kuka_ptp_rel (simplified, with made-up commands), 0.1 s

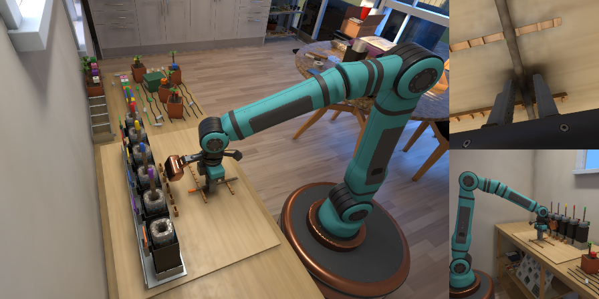R joints -5 4 112 0 63 -16, 661 50 798, 0 0 -100, -35 94 0, 26. Camera 696 626 1490, -9 -74 -67, -100 5 8

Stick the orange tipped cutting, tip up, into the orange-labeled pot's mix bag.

; hold
